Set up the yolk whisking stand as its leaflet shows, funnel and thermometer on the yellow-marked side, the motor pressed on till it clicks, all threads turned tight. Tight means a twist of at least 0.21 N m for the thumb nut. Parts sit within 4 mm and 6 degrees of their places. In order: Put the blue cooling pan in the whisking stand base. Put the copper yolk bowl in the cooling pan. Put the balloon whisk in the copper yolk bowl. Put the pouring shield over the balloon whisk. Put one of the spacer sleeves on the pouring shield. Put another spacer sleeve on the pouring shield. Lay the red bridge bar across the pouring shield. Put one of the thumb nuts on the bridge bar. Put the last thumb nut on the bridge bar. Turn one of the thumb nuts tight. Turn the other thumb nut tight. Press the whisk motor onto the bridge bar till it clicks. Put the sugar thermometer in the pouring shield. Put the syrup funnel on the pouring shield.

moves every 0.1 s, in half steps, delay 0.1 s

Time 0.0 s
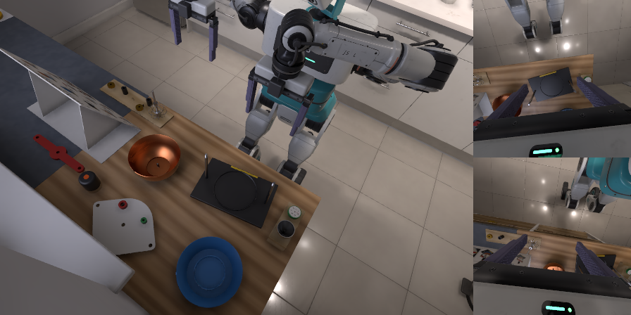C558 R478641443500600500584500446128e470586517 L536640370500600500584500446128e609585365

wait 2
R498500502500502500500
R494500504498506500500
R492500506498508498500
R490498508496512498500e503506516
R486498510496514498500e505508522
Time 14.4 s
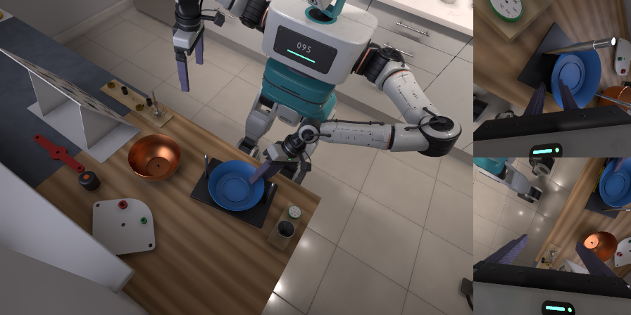C558 R477652425500600500475500403128e457599496 L534703356454587482419450469034e633620349

R479536459494510502460 L526452509500498498500
R472550441492516502460 L538436513504490490500
R466556431490518504500 L545430515509482480500
R462560427490518504460e497508460 L552424512515474471500
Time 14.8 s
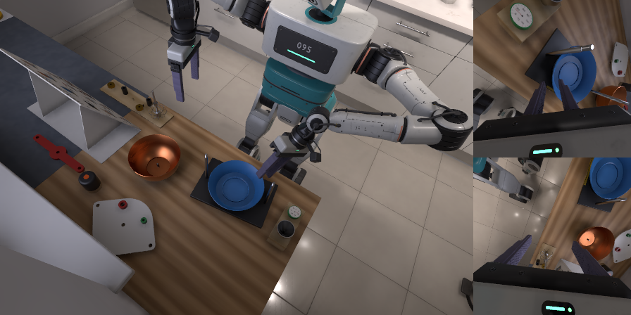C558 R473660415499600496466496406096e456600492 L540693358459589481418455464034e638615350

R462560427490518504460e499508458 L556420512519468465500
R464560427488518506467e499512456 L559420514523466465500
R466558431488518506500e499516458 L555424516523468467500
R470548441490514504500e501512462 L547434514521474471500
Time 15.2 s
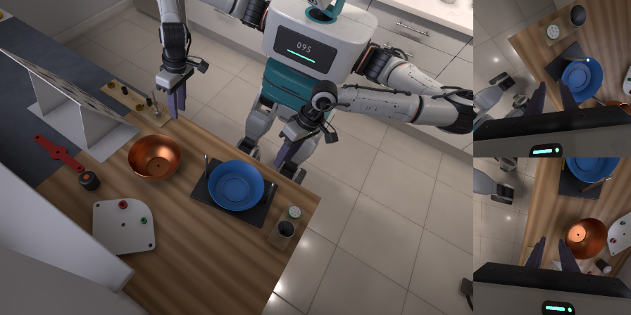C558 R464675398494599489453488413035e455603479 L553674361487599490423484438034e636601354

R476536455492512504500 L534446513517478477500
R483524469494508504500 L524464509514484486500
R489516480496504502500 L514478508508490492500
L506488504504496496500
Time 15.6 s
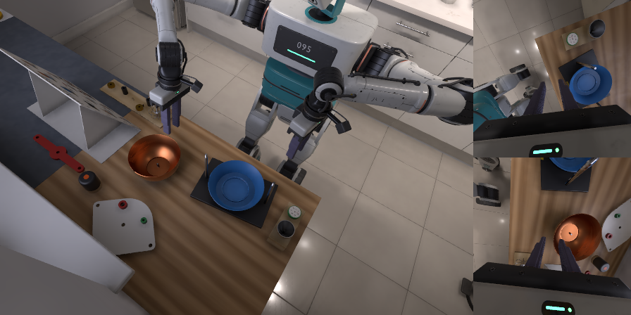C558 R460680391491599486448484416035e456605474 L559666363499600499430498429034e634598355

hold
hold
hold
hold
R496526494500502500500
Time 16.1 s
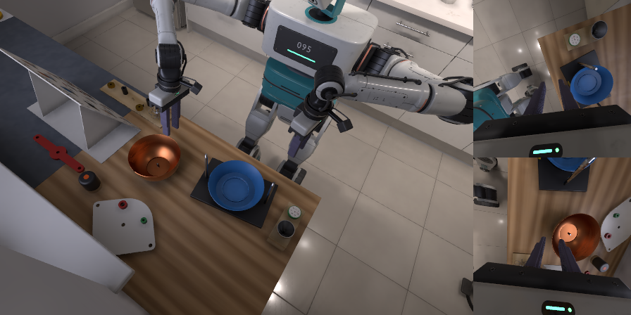C558 R460681390491599486448483417035e456605474 L559665363500600500430500428034e634598355

R492550490
R492562490
R494558490
R496546494
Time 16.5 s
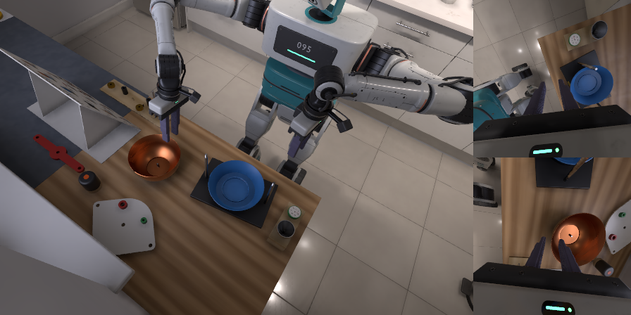C558 R459689388491599486447483417035e455609471 L559665363500600500430500428034e634598355

R498530496
R498514498
R500504498
hold
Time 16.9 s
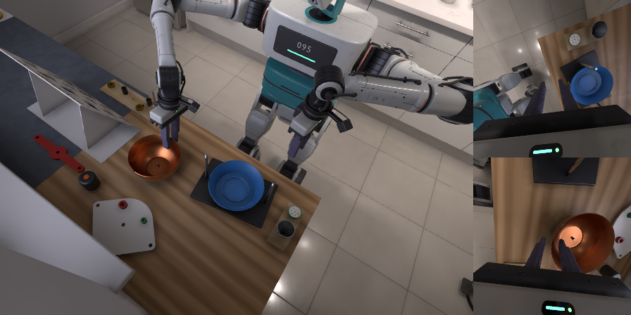C558 R458697387491599486447483417035e455612469 L559665363500600500430500428034e634598355

hold
R500500500500500500466
hold
hold
hold
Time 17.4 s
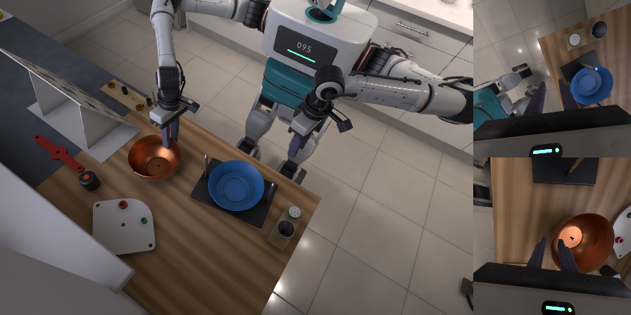C558 R458697387491599486447483417020e455612469 L559665363500600500430500428034e634598355

hold
hold
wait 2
R502472500 L515500522500504500500e514492506
R508440496500498502500 L529500543500510500500e524490507
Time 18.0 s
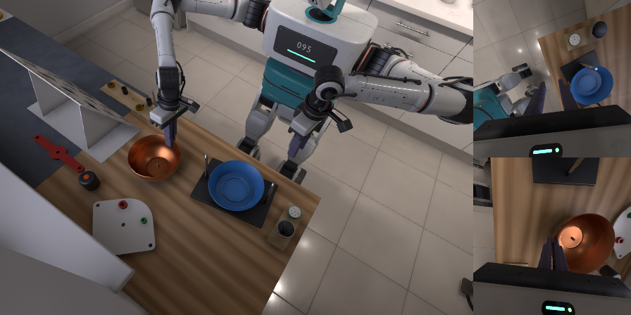C558 R458697387491599486447483417004e455612469 L559665363500600500430500428034e634598355

R517412483498490502500 L536498551500512500500
R527402479498484502500 L532500545500510500500
R533402475498478502500e518458489 L523502533500506500500
R539406473498474502500e521458483 L513500522502504500500
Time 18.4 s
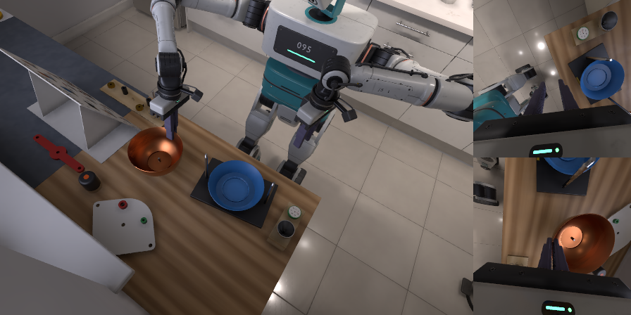C558 R462681385492599486452484413004e457606468 L566665373500600499425499434034e639596356

R543410469498472500500e523464477 L506498510
R547414468498468500500e523468477
R557418468496466500500
R567426466496464502500
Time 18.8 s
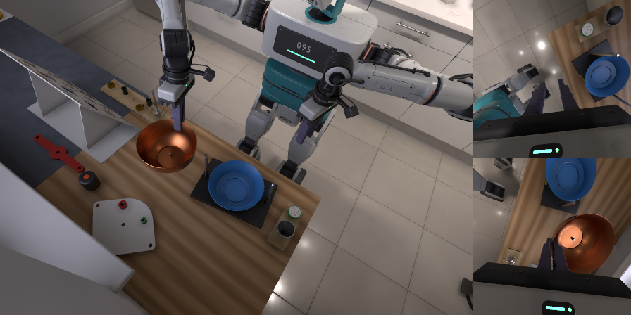C558 R471662379496599485473485405004e462598463 L567665376500600500424500435034e640596357

R579446465498460502500
R587464467498458500500
R593482469498458500500
R593494473498458500500 L500500502
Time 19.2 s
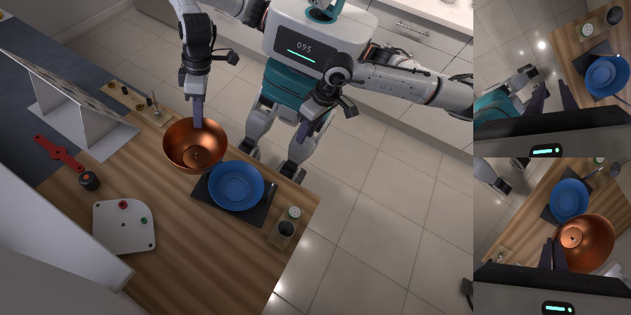C558 R488650372500599484502484401004e469594455 L567665376500600500424500435034e640596357

R581502479498462500500e525496469
R564502486498470498500e519496479
R544500493498480498500
R528500497496488498500
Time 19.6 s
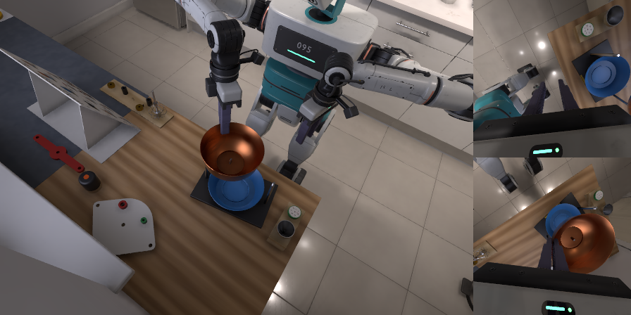C558 R507650367505599485531485406004e476593446 L567665376500600500424500435034e640596357

R512500500496494500500
R502498500
R500496500498500498500
hold
